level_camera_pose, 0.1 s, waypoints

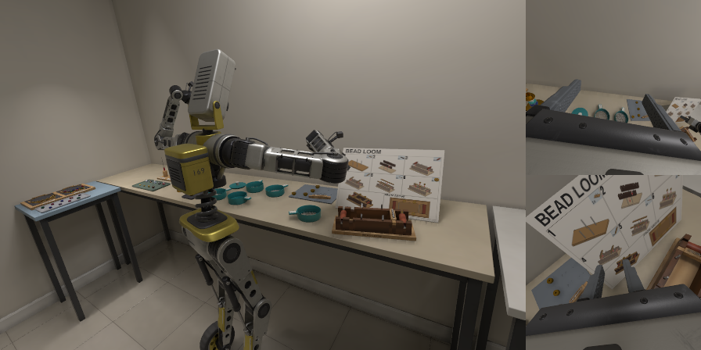R 326 373 1166, 64 72 28, 40 0 -92, 34. L -286 67 1535, 72 43 55, 66 -18 -73, 110. Base. Camera 592, -3 31 95, 99 11 0
R581593541564572528540500408034 L429517634572543555566482427110 B500500500

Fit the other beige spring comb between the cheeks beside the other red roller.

R571595559568572516523500403034
